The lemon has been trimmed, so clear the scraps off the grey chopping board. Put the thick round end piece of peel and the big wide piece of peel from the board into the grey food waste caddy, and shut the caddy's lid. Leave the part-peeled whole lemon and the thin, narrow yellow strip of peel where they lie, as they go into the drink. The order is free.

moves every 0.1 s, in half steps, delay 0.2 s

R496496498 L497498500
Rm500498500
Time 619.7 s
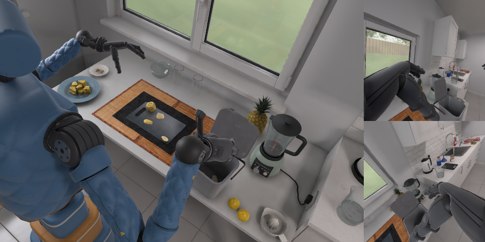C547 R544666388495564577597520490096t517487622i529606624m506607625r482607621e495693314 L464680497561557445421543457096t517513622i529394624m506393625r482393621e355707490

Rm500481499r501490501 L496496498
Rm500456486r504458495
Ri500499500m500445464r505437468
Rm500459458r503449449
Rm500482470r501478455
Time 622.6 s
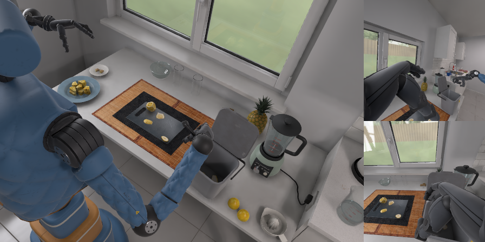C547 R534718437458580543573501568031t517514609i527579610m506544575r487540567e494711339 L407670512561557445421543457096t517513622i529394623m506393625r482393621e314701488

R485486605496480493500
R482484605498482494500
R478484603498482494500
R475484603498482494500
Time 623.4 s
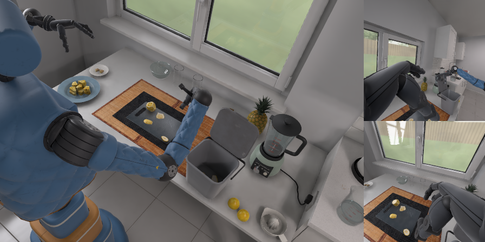C547 R526715484456586525549500587031t517514609i527579610m506544575r487540567e506702381 L407670512561557445421543457096t517513622i529394623m506393625r482393621e314701488

R464484596499490496500
R463484592499490496500
R463482586500492497500
R469484571499496498500
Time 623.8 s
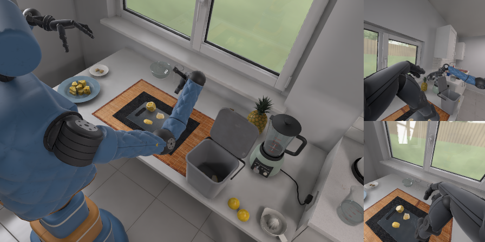C547 R518713506456588519540500592031t517514609i527579610m506544575r487540567e503693403 L407670512561557445421543457096t517513622i529394623m506393625r482393621e314701488

R476488552499498498500
R483490533502498499500
R488492520
R493494511
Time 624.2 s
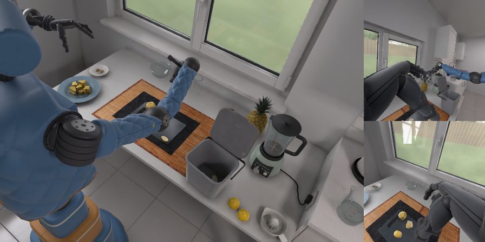C547 R512711521457589516536501593031t517514609i527579610m506544575r487540567e497682418 L407670512561557445421543457096t517513622i529394623m506393625r482393621e314701488

L500498497
hold
hold
hold
hold
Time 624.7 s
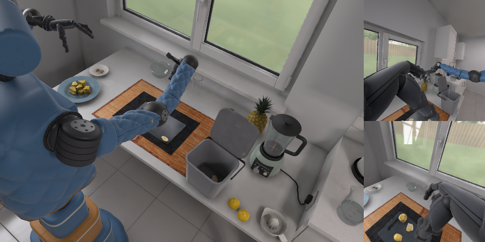C547 R511710523457589516536500593031t517514609i527579610m506544575r487540567e495679421 L407670513561557445421543457096t517513622i529394623m506393625r482393621e314701488

hold
R499494493 L500494494
hold
L500496494
R500496494
hold
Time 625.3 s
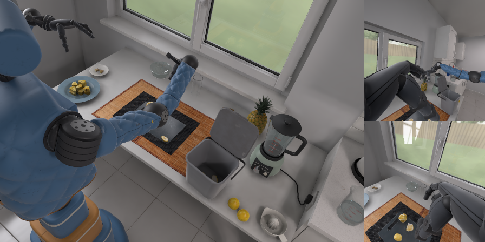C547 R511710523457589516536500593031t517514609i527579610m506544575r487540567e495679421 L407670512561557445421543457096t517513622i529394623m506393625r482393621e314701488

hold
R499502496 L500500497
R499508496e495506507 L500508497e506514500
R499516496e495518507 L499518496e506522500
R499524496e497528505 L500524497e503528503
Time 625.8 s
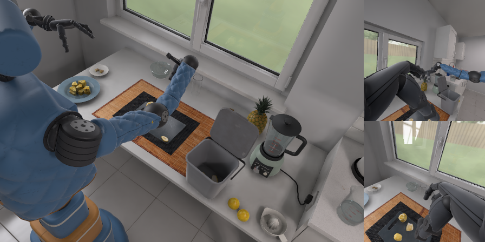C547 R511710523457589516536500593031t517514609i527579610m506544575r487540567e495679421 L407670512561557445421543457096t517513622i529394623m506393625r482393621e314701488

R499530496e498534507 L500530497e501532504
R499538496e500540506 L500538497e500538503
R500546497e498542504 L500544497e500542500
R500546497e498542504 L500544497e502544499
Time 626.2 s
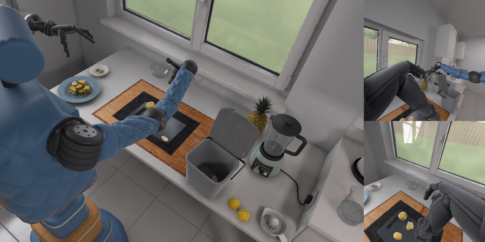C547 R511717523457589516536500593031t517514609i527579610m506544575r487540567e495686421 L407677512561557445421543457096t517513622i529394623m506393625r482393621e314707487

R499540496e500542506 L500540494e501540502
R499534496e501540504 L500536494e501538504
R499536496e501540504 L500536497e501538504
R502534496500500500500e501540504 L500534497e502538506
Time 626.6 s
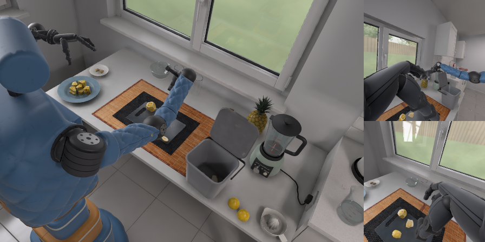C547 R511728523457589516536500593031t517514609i527579610m506544575r487540567e495697421 L407688512561557445421543457096t517513622i529394623m506393625r482393621e313717487

R502536496e502542506 L500536497e502540506
R500538497e501544504 L500538497e501542504
R499540496e501546504 L500540497e501542504
R499538496e503544503 L500538497e501540504
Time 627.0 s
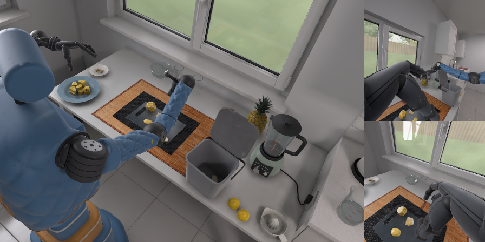C547 R511736523457589516536501593031t517514609i527579610m506544575r487540567e495707422 L407696512561557445421543457096t517513622i529394623m506393625r482393621e313725487

R499536496e504542505 L500536497e501538504
R500534497e502542506 L500534497e501538504
R500540497e502544506 L500538497e501540504
R497538497e504546505 L500538497e501542504
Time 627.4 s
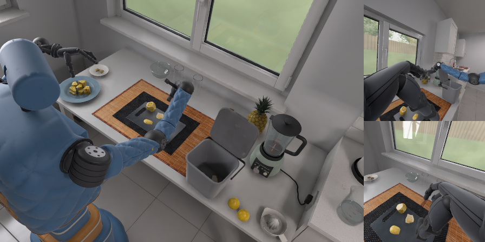C547 R511745523457589516536501593031t517514609i527579610m506544575r487540567e496718422 L407705512561557445421543457096t517513622i529394623m506393625r482393621e313734488

R499536496e504546505 L500536497e502540506
R500536497e502546506 L499536496e501540504
R500536497e504546505 L499536496e501540504
R499538496e504546505 L500538497e502542506
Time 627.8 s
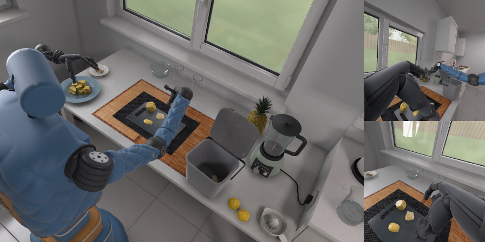C547 R511754523457589516536501593031t517514609i527579610m506544575r487540567e496729422 L407714513561557445421543457096t517513622i529394623m506393625r482393621e312743488

R500536497e504544505 L500536497e502540506
R500536497e505544506 L500536497e502540506
R500536497e505546506 L500536497e502540506
R499538496e504548505 L500538497e501540504
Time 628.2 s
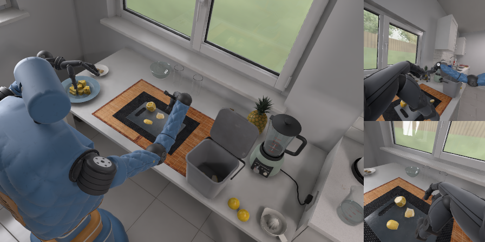C547 R511763523457589516536501593031t517514609i527579610m506544575r487540567e497740422 L407723512561557445421543457096t517513622i529394623m506393625r482393621e312752489

R499536496e504546505 L500536497e501538504
R500532497e505544506 L499532496e501536507
R500534497e508546506 L499532496e501538507
R500536497e507548505 L500536497e502540506
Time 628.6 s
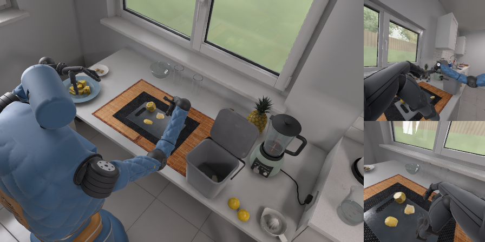C547 R511772523457589516536501593031t517514609i527579610m506544575r487540567e498751422 L407732512561557445421543457096t517513622i529394623m506393625r482393621e312761489

R500536497e505548506 L500536497e501540504
R499530496e505546506 L499532496e501538507
R499522496e508544506 L499524496e501534510
R500514497e506532508 L499516496e501526510
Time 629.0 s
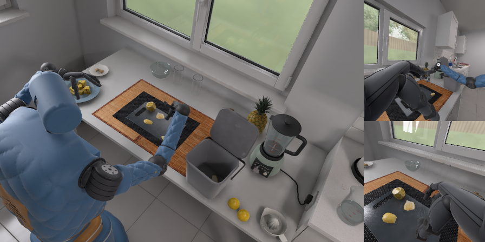C547 R511780523457589516536501593031t517514609i527579610m506544575r487540567e500763423 L407740512561557445421543457096t517513622i529394623m506393625r482393621e312770490

R500506497e502516506 L500508497e501514507
L499500496
hold
hold
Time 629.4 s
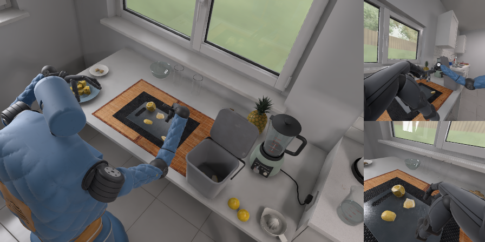C547 R511783522457589516536500593031t517514609i527579610m506544575r487540567e501770424 L407744512561557445421543457096t517513622i529394623m506393625r482393621e311776491

hold
R491506511500498497500e504490507
R481512524498496494500e505482512
R475520535497494490500e494476526 L500498497
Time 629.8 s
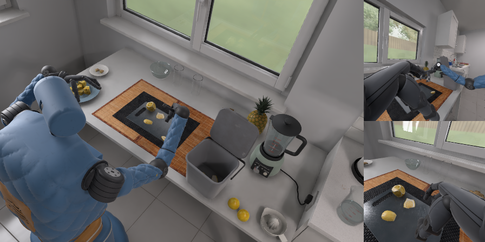C547 R511784523457589516535500593031t517514609i527579610m506544575r487540567e501770424 L407744512561557445421543457096t517513622i529394623m506393625r482393621e311776491

R470526544495494485500
R465532545496492483500
R468538543496492483500
R473540536495492485500
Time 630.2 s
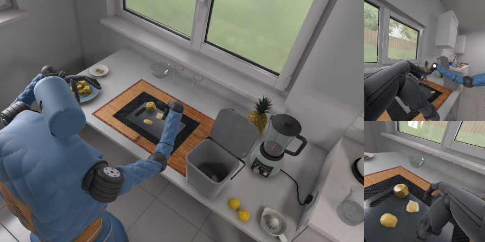C547 R505789532464593511531501595031t517514609i527579610m506544575r487540567e499766429 L407744512561557445421543457096t517513622i529394623m506393625r482393621e311776491

R478540529498494488500
R483540520e486480520
R488538513500500497500e495480515
R494534508e495482512
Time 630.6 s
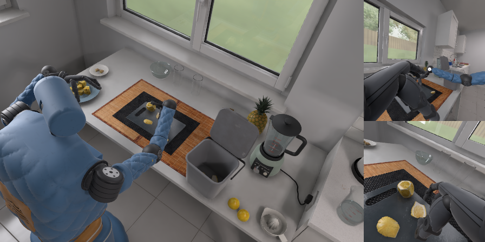C547 R500799540473596506526501597031t517514609i527579610m506544575r487540567e493761437 L407744512561557445421543457096t517513622i529394623m506393625r482393621e311776491

R494532505e492486512
R497526500e492490509
R500518497e494492508
hold
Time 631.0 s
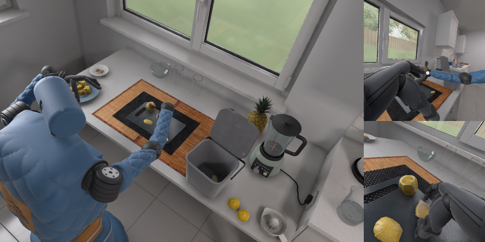C547 R498807542474596506526501597031t517514609i527579610m506544575r487540567e492757439 L407744512561557445421543457096t517513622i529394623m506393625r482393621e311776491

hold
R499506496
hold
hold
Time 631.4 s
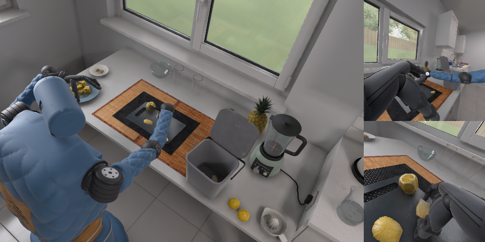C547 R498808543474596506526501597031t518514608i527579610m506544575r487540567e491756440 L407744512561557445421543457096t517513622i529394623m506393625r482393621e311776491

R499504493
R499502493t499503500i500497499
Rt499505500i499495499
Rt500505499
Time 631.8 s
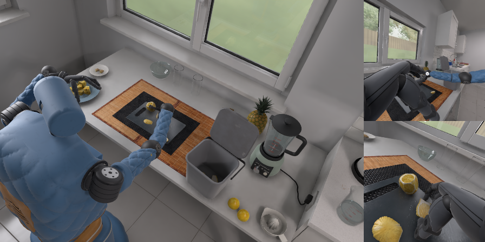C547 R498808543474596506526501597030t518514608i527579610m506544575r487540567e491756440 L407744512561557445421543457096t517513622i529394623m506393625r482393621e311776491

Rt500505500i500495500
Rt500501500i500498499m500500499
Rt500503499i500496498m500500497r500500497
R500498494
R500490494t500504499i500496499m500500497r500500497e506492500
R500482494m500500497r500500497e512488498
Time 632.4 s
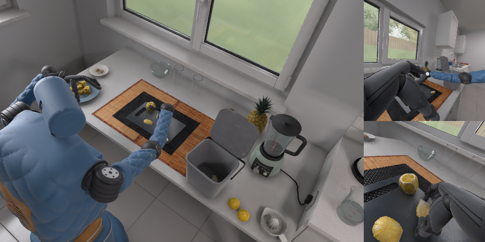C547 R498808543474596506526501597026t517517608i527575609m506544574r487540566e492757439 L407744512561557445421543457096t517513622i529394623m506393625r482393621e311776491

R500472494e513486500
R499464496m500500497r500500497e511488501
R499450496e511484501
R499442496m500500497r500501498
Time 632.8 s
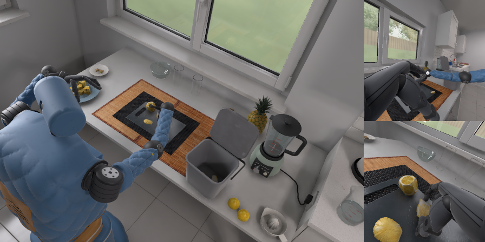C547 R498805542474596506526501597024t517518607i526574608m506544570r487540562e494755439 L407744512561557445421543457096t517513622i529394623m506393625r482393621e311776491

R499442496
R499454496
R500472497m500501498r500501498
hold
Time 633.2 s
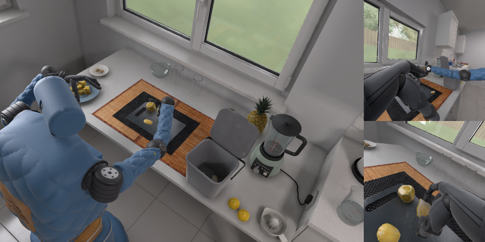C547 R498794542474596506526501597024t517518607i526574609m506544567r487541560e497752438 L407744512561557445421543457096t517513622i529394623m506393625r482393621e311776491

hold
hold
R508482482501502502500
R518466469501504504500
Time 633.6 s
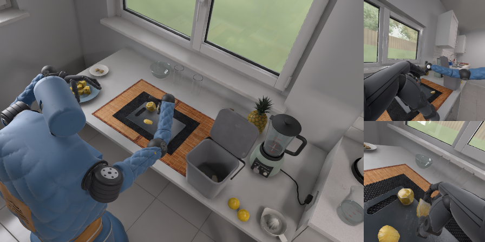C547 R498791542474596506526501597024t517518607i526574609m506545565r487542558e498751438 L407744512561557445421543457096t517513622i529394623m506393625r482393621e311776491

R532452454500506506500
R537444445500510506500
R542438435499512508500
R547436428501512510500
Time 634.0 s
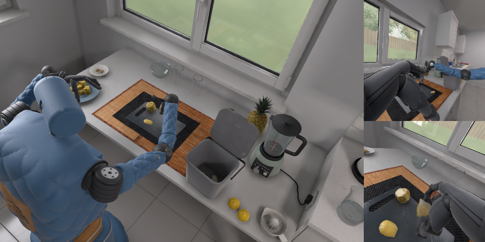C547 R503783535471596508530501595024t517518607i526574609m506545565r487542558e504753433 L407744512561557445421543457096t517513622i529394623m506393625r482393621e311776491

R549436424501514510500
R549438424499514511500e548492446
R549442422499514511500
R550444420499516511500
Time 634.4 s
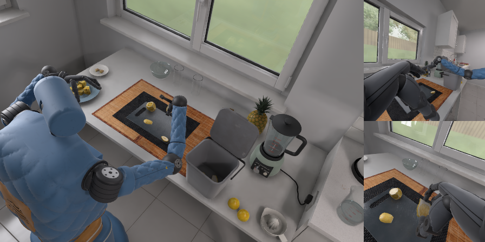C547 R513770520466593512540503592024t517518607i526574609m506545565r487542558e515754421 L407744512561557445421543457096t517513622i529394623m506393625r482393621e311776491

R550446420499516514500
R550450417499516514500
R551454415499516511500
R551456415499516511500
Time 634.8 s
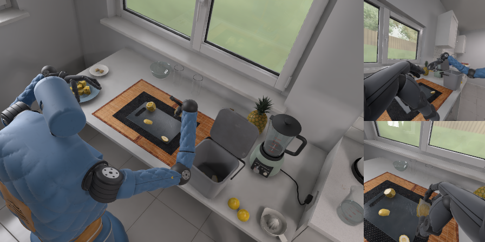C547 R524758503459590517550507586024t517518607i526574609m506545565r487542558e525753408 L407744512561557445421543457096t517513622i529394623m506393625r482393621e311776491

R552462413500516513500
R554466412500516513500
R552474410499514511500
R551482409499514511500
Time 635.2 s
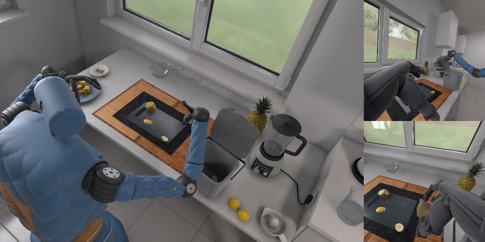C547 R535750485454586523560511579024t517518607i526574609m506545565r487542558e530751393 L407744512561557445421543457096t517513622i529394623m506393625r482393621e311776491

R553494408499516511500
R551506409499516511500
R547524413501514510500e497498413
R543542418499512508500
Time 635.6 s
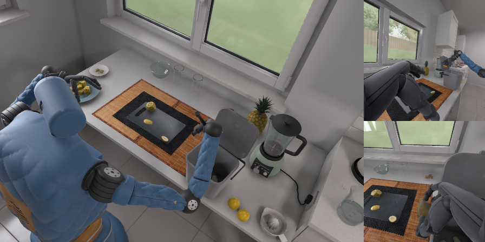C547 R547747465450582529568517571024t517518607i526574609m506545565r487542558e533750376 L407744512561557445421543457096t517513622i529394623m506393625r482393621e311776491

R537564429499512508500
R527580445499510508500
R517586462500508506500
R509584474
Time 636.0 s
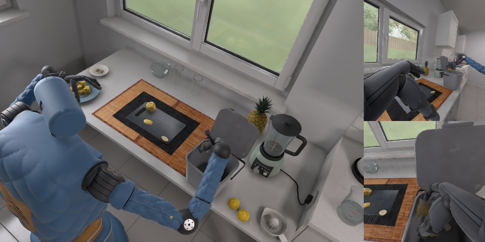C547 R556759448448578534573522564024t517519607i526574609m506545565r487542558e531751356 L407744512561557445421543457096t517513622i529394623m506393625r482393621e311776491

R503572485500502500500
R499556493
R497536497
R497520497
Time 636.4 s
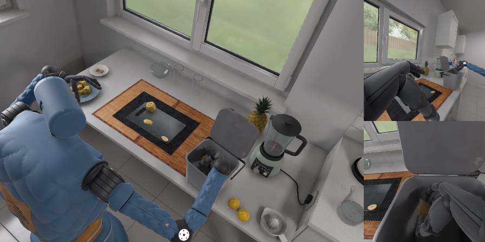C547 R558776444447577535575523562024t517519607i526574609m506545565r487542558e526757348 L407744512561557445421543457096t517513622i529394623m506393625r482393621e311776492

R499508498
hold
hold
hold
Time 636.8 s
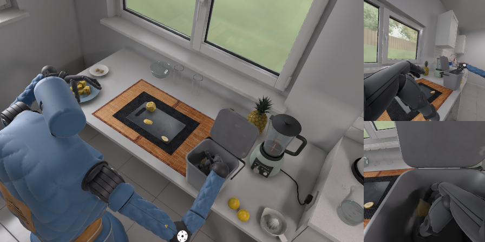C547 R558781443447577535575523562024t517519607i526574609m506545565r487542558e524759347 L407744512561557445421543457096t517513622i529394623m506393625r482393621e311776492

hold
hold
R496496501
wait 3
Rt501501500i500498500
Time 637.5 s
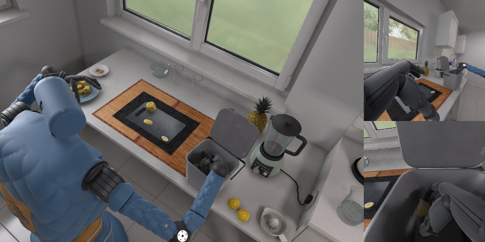C547 R557781444447577535575523562024t517519607i526574609m506545565r487542558e524759347 L407744512561557445421543457096t517513622i529394623m506393625r482393621e311776491

Rt500499500i500499500
Ri500501500
Rt500498500i500502500
Rt500498500i500503500
Rt500495502i501505502m500500502r500499502
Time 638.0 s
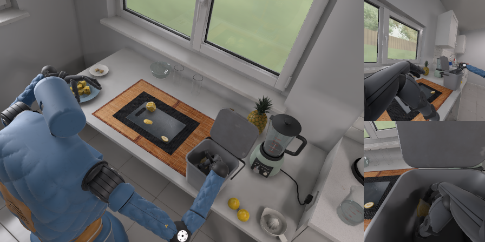C547 R557781444447577535575523562025t517518608i526574609m506545565r487542558e524759347 L407744512561557445421543457096t517513622i529394623m506393625r482393621e311776491

Rt500493507i501508507m500499505r500499505
Rm500499507r500499505
Ri500503504m500499507r500499506
hold
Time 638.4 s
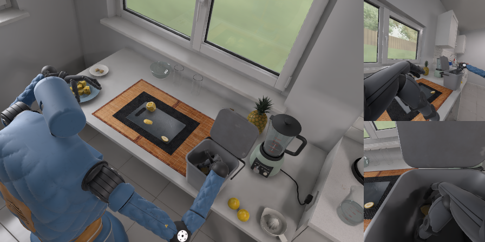C547 R557781444447577535575523562035t517511612i527582614m506544568r487541561e524759347 L407744512561557445421543457096t517513622i529394623m506393625r482393621e311776491

Rr500500503
Rm500500501
Rr500500501
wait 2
R494484502t500504496i500496496
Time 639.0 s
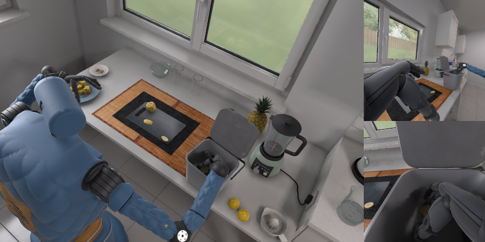C547 R557781444447577535575523562037t517510615i527583616m506543574r487540566e524759347 L407744512561557445421543457096t517513622i529394623m506393625r482393621e311776491

R488466508t500503500i500497500r500500499
R481448511t500501498i500499498r500500501
R472436516500502497500t500501500i500499500r500501500
R464422526502502496500t500503499i500496498m500500498r500500498
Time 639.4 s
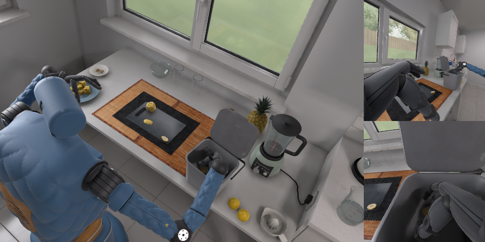C547 R556776445447577535575523562033t517512613i527580615m506543574r487540566e525758348 L407744512561557445421543457096t517513622i529394623m506393625r482393621e311776491

R455416533503504495500t500500499i500501500m500500501r500500499
R447420540502504493500t500501500i500499500m500501500
R441432548502504493500t500499497i500501497m500500501r500500501
R438458553502504493500t500501500i500499499
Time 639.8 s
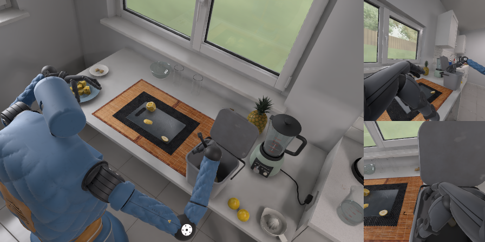C547 R548760452451579537577519560031t517514612i527579613m506543574r487540565e528754352 L407744512561557445421543457096t517513622i529394623m506393625r482393621e311776491

R436484555503504492500t500503499i500497499m500500497r500500498
R437514556503504492500t500500499i500500499m500500501r500500501
R440540556503504492500t500499498m500500501
R445562552503504492500
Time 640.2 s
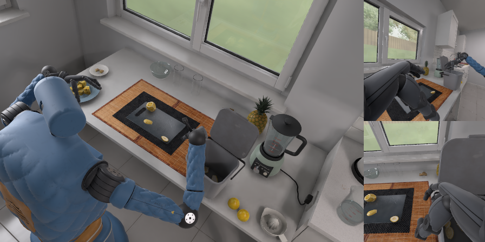C547 R535753464457581540580514558029t517515611i527577612m506544573r487540565e531754363 L407744512561557445421543457096t517513622i529394623m506393625r482393621e311776492

R450576546503504492500
R456584540503504492500
R462586535503504492500
R470580526502504493500
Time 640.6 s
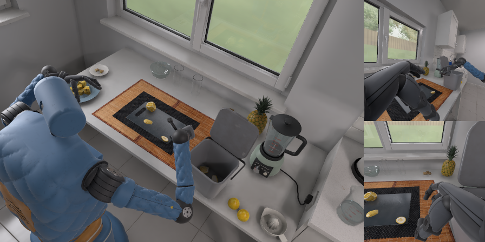C547 R523768476464583543583507556031t517514609i527579611m506544575r487540567e528763371 L407744512561557445421543457096t517513622i529394623m506393625r482393621e311776491

R477572519503504495500
R485556513
R491540505500502497500
R496520501
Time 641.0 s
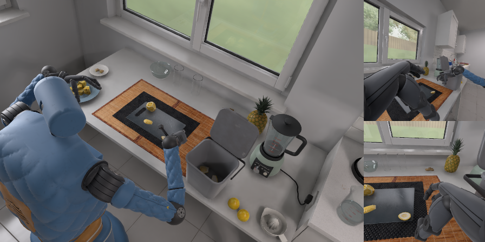C547 R517786482469583545584503554031t517514609i527579611m506544575r487540567e521773373 L407744512561557445421543457096t517513622i529394623m506393625r482393621e311776491

hold
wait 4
R502498496
hold
hold
